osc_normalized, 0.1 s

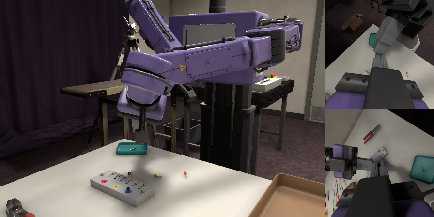R 536 4 934, 80 -4 -60, -40 -77 -49, 7. L 558 19 912, -52 -50 -69, -50 84 -22, 2. Camera 1063 414 1113, -82 -53 -24, -54 84 0

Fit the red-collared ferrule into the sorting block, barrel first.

[-0.004, -0.004, 0.000, 0.000, 0.000, 0.000, 0.91, 0.000, 0.000, 0.000, 0.000, 0.000, 0.000, 0.93]
